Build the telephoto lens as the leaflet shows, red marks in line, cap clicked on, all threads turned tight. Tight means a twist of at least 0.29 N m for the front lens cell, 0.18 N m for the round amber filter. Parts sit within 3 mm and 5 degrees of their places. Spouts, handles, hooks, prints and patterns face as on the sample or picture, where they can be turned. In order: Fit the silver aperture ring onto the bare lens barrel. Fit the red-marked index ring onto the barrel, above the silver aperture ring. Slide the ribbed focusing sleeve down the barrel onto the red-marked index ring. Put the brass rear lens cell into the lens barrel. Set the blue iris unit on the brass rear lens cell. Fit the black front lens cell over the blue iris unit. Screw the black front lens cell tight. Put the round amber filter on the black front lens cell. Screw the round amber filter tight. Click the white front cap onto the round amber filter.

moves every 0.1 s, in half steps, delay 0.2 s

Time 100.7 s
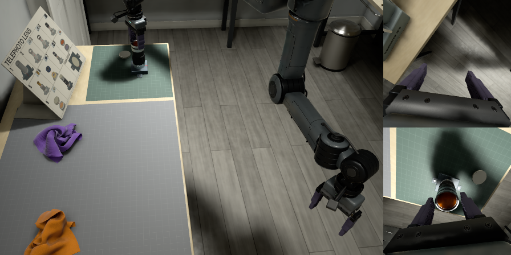C546 R447719589500600500443500582063e465603644 L604724379492599491442503581094e581678468

R498500499500396500500e496494499
R500500500500394500500
R500500500498394499500
R502500501500400500500
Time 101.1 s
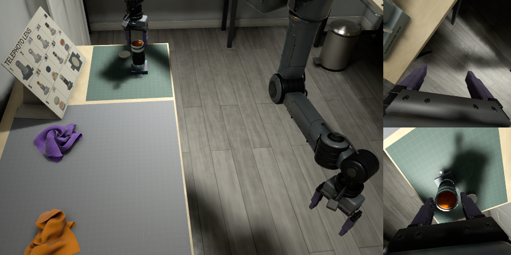C546 R447719589500600500400500505063e465602643 L604724379492599491442503581094e581678468

R500500500500424500500
R498500499500452500460
R498500499500476500460
R500500500500490500460
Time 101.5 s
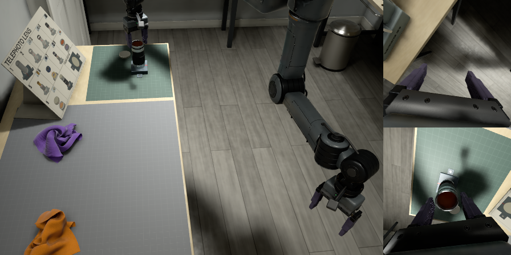C546 R447719589500600500418500443063e465602644 L604724379492599491442503581094e581678468

R500500500500496500460
R500500500500502500490
R500500500500524500490
R500500500500552500490
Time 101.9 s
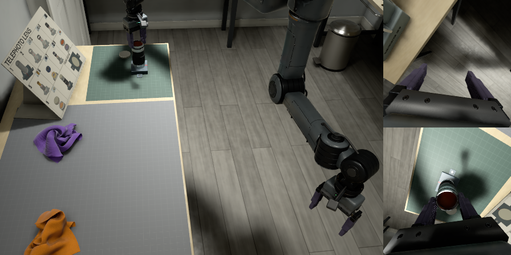C546 R447720589500600500423500436053e465602643 L604724379492599491442503581094e581678468

R498500499500578500500e496494499
R498500499500596500500
R498500499500604500500
R498500499500606500500
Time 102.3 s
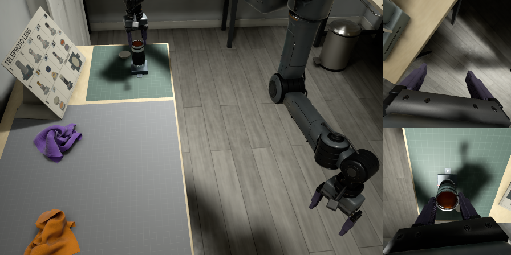C546 R447720589500600500403500477053e465602643 L604724379492599491442503581094e581677468

R498500499500606500500
R498500499500606500500
R498500499500606500500
R498500499500606500500
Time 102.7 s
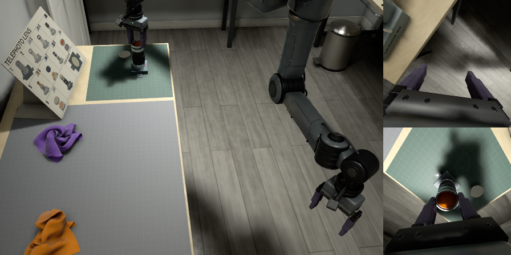C546 R447720589500600500417500555053e465602644 L604724379492599491442503581094e581677468

R498500499500606500500
R498500499500606500500
R498500499500606500500e495496496
R498500499500606500500
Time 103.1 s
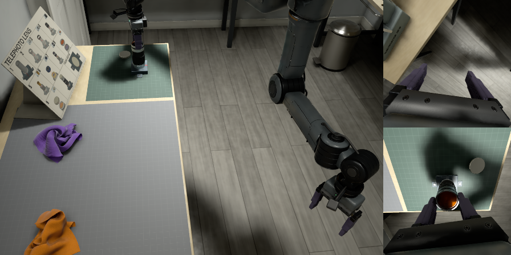C546 R447720589500600500473500596053e466603644 L604724379492599491442503581094e581677468

R498500499500606500500
R498500499500606500500
R498500499500606500500
R497500501500606500500
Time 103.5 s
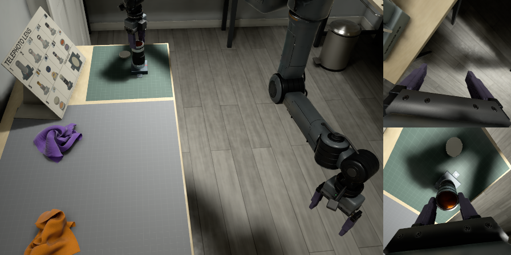C546 R447720589500600500560500580053e466603644 L604724379492599491442503581094e581677468

R497500501500606500500
R497500501500606500500
R498500499500606500500
R500500500500606500500
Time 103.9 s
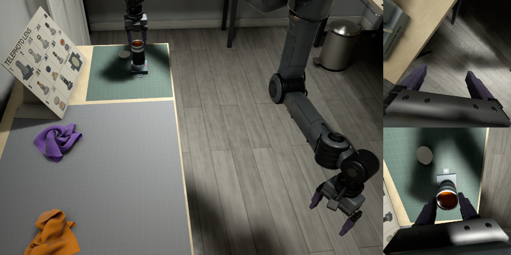C546 R447720589500600500598500521053e466604644 L604724379492599491442503581094e581677468

R500500500500606500500e498498499
R500502500500606500500
R500502500500606500500
R500502500500606500500
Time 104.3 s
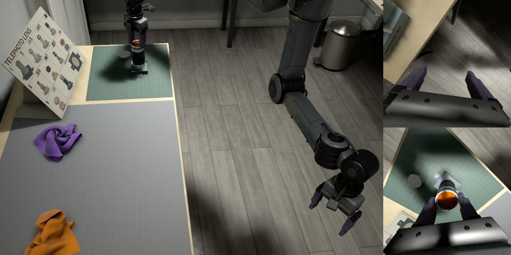C546 R447720589500600500576500435053e466604644 L604724379492599491442503581094e581678468

R500502500498606499500
R500502500500600500510
R500502500500576500500
R500502500498548499500
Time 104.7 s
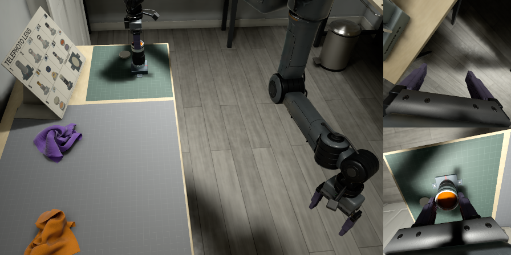C546 R447720589500600500505500400053e467605645 L604724379492599491442503581094e581678468

R500502500500522500500
R500500500500506500500
hold
hold
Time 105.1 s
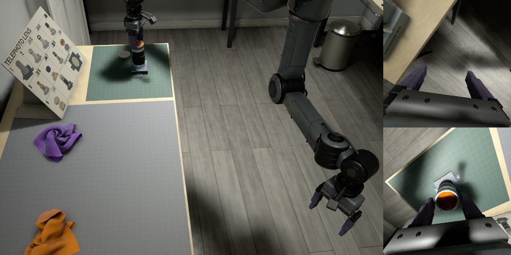C546 R447720589500600500474500403063e467605645 L604724379492599491442503581094e581678468

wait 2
R500500500500474500500
R500500500500446500500e496494499
R500500500500426500500
R500500500500412500500
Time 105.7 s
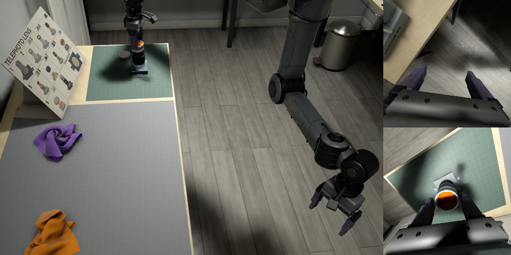C546 R447720589500600500488500401063e467605645 L604724379492599491442503581094e581678468

R502500501500404500500
R500500500500402500500
R500500500500404500500
R500500500500404500500
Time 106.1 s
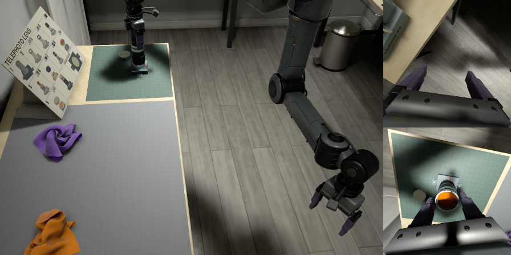C546 R447720589500600500553500415063e467604645 L604724379492599491442503581094e581677468

R500500500500404500500e496494499
R500500500500404500500
R498498499500404500500
R500500500500402500500
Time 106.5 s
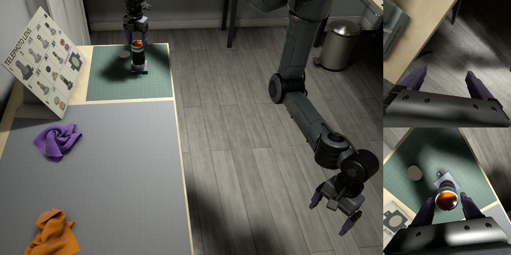C546 R447720589500600500596500473063e466604644 L604724379492599491442503581094e581677468

R500500500500402500500
R500500500500404500500
R500500500500404500500
R500500500500404500500e496494499
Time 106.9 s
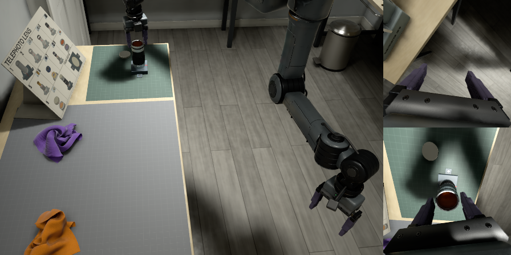C546 R447720589500600500589500546063e466604644 L604724379492599491442503581094e581677468

R500500500500404500500
R500498500500408500500
R500500500500428500500
R500500500500454500460
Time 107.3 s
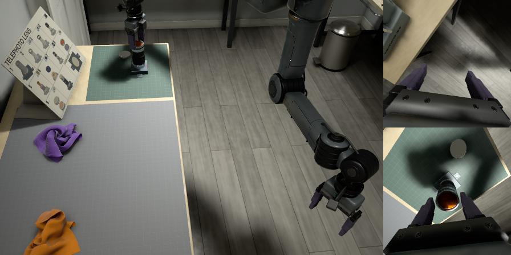C546 R447720589500600500534500594063e466603644 L604724379492599491442503581094e581677468

R500500500500476500460
R500500500500488500460
hold
R500500500500504500460
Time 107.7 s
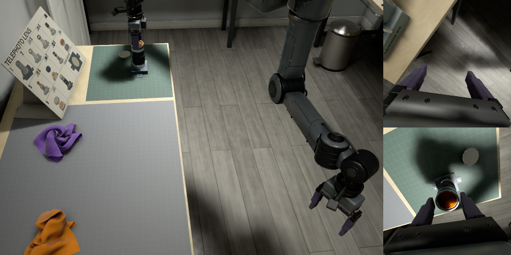C546 R447720589500600500503500600057e466603644 L604724379492599491442503581094e581677468

R500500500500526500490
R500500500500550500490
R500500500500574500490
R500500500500590500500
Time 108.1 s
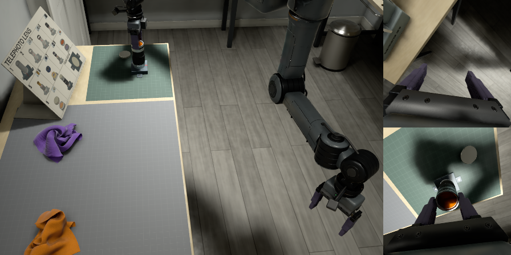C546 R447720589500600500516500599053e466603644 L604724379492599491442503581094e581677468

R500500500500596500500e498496499
R500500500500598500500
R500500500500598500500
R500500500500598500500
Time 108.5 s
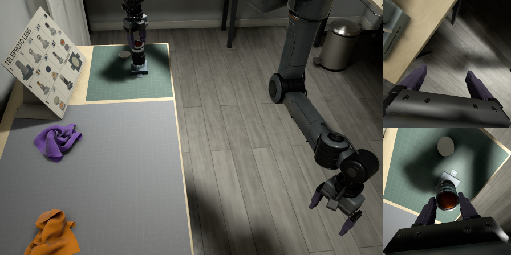C546 R447720589500600500568500573053e466603644 L604724379492599491442503581094e581677468

R498500499500598500500
R498500499500598500500
R498500499500598500500
R498500499500594500500
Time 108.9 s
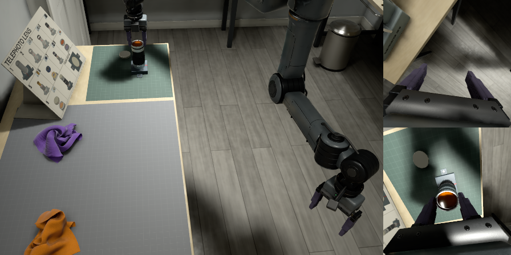C546 R447720589500600500600500497053e466604644 L604724379492599491442503581094e581677468

R498500499500572500500
R498500499500548500500
R498500499500524500500
R500500500500508500500
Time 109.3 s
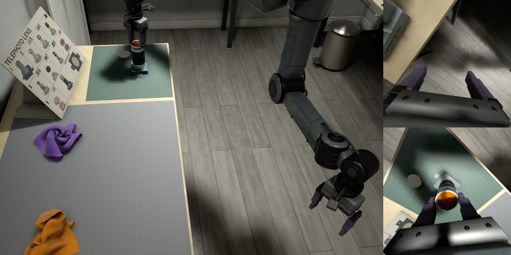C546 R447720589500600500580500440053e467604645 L604724379492599491442503581094e581677468

hold
hold
R499500502500518500500
R499500502500532500500
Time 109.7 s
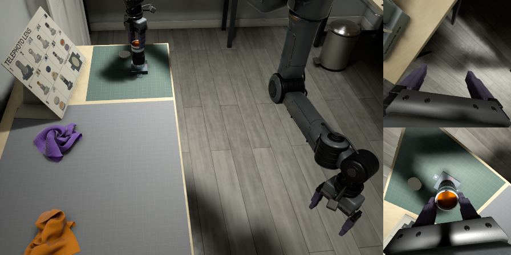C546 R447720589500600500576500435053e467605645 L604724379492599491442503581094e581677468

R500500500500524500500
hold
hold
R500500500500504500518
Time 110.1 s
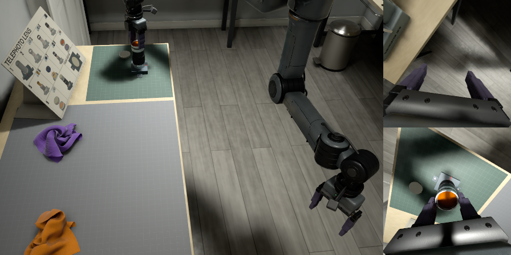C546 R447720589500600500567499426053e467605645 L604724379492599491442503581094e581677468

hold
hold
hold
hold
hold
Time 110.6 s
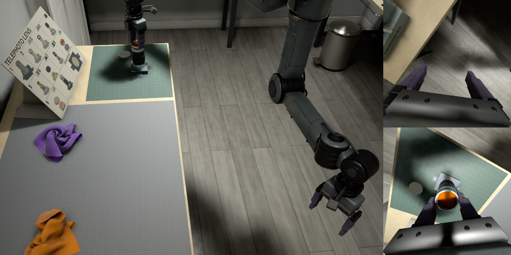C546 R447720589500600500566499425059e467605645 L604724379492599491442503581094e581677468

hold
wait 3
R499488502
R496476505
R488458514
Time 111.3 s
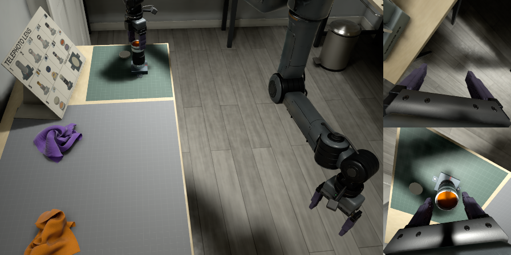C546 R447720589500600500566499425071e467605645 L604724379492599491442503581094e581677468

R478448528
R463462550
R452488567
R449520568
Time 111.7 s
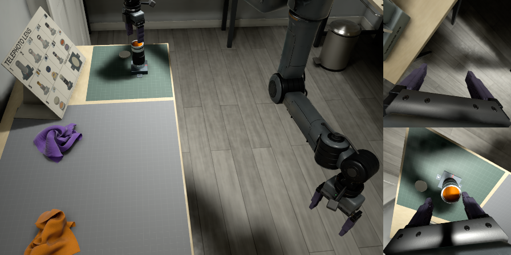C546 R444711592500600499566499425071e471601648 L604724379492599491442503581094e581677468

R453548563
R462568552
R468578541e469522475
R477586531e464530466
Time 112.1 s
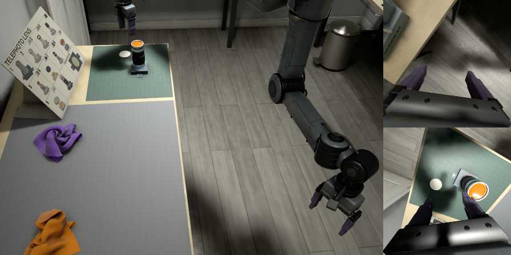C546 R433715607501600499566499425071e473600650 L604724379492599491442503581094e581677468

R480588522
R492586514
R495574507
R499554504
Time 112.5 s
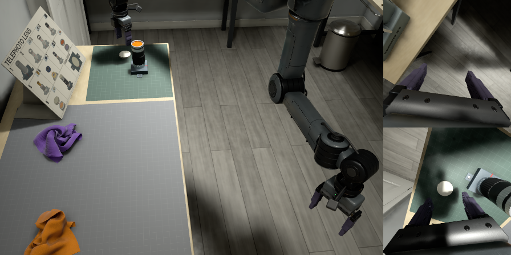C546 R427733614501600499566499425071e466607643 L604724379492599491442503581094e581677468

R500532500
R500514500
hold
hold
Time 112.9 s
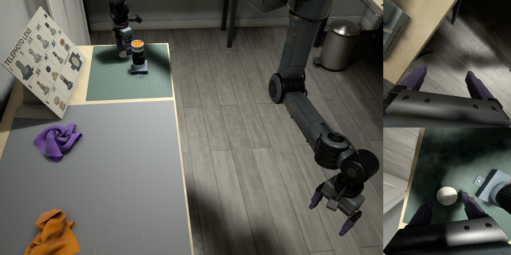C546 R427746615501600499566499425071e462614637 L604724379492599491442503581094e581677468

R500508500502498501500
R500516500
R500520500500500500500
R500518500500500500460
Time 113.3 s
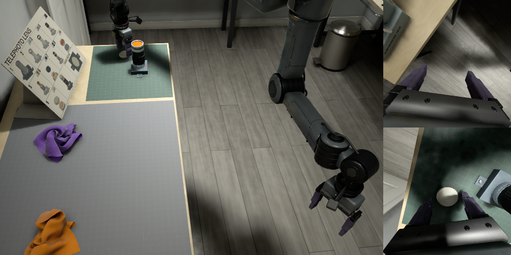C546 R427747615500600500566500425071e462615637 L604724379492599491442503581094e581677468

R500512500500500500460
R500506500500500500460
hold
hold
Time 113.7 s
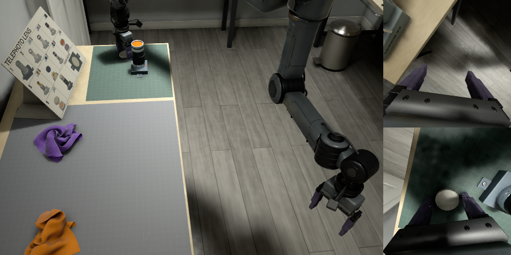C546 R427751615500600500566500425071e461617635 L604724379492599491442503581094e581677468

R500500500500500500460
R500500500500500500490
R500500500500500500490
R500500500500500500490
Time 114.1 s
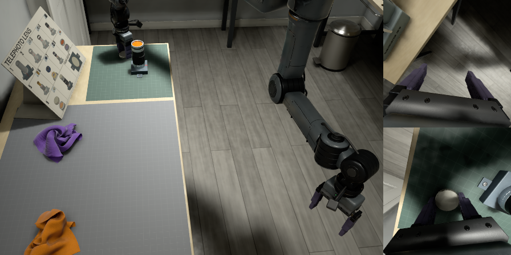C546 R427751615500600500566500425054e461618635 L604724379492599491442503581094e581677468

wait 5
R500488500
R501470498
R501446496
R507424494500498500500
R512410487500496500500
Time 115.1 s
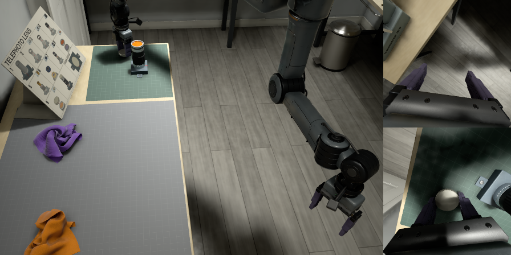C546 R427748615500600500566500425054e462615636 L604724379492599491442503581094e581677468

R517406479
R524408467500498500500
R532412457501496498500
R541424446
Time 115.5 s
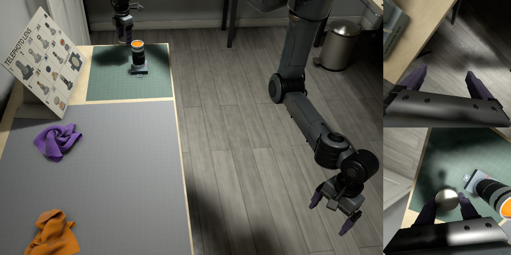C546 R430726611499600500568501426054e468605646 L604724379492599491442503581094e581677468

R547438437499498497500
R554458431498498499500
R554478431500496500500
R540506449
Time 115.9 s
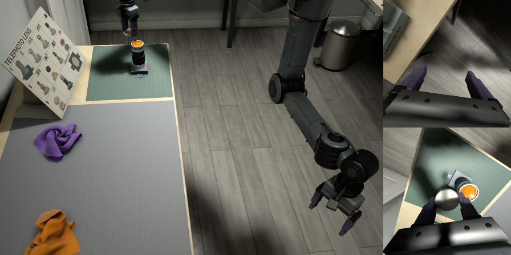C546 R440710599500600500569500428054e473599650 L604724379492599491442503581094e581677468

R522526472
R509526489
R501518496e490500494
hold
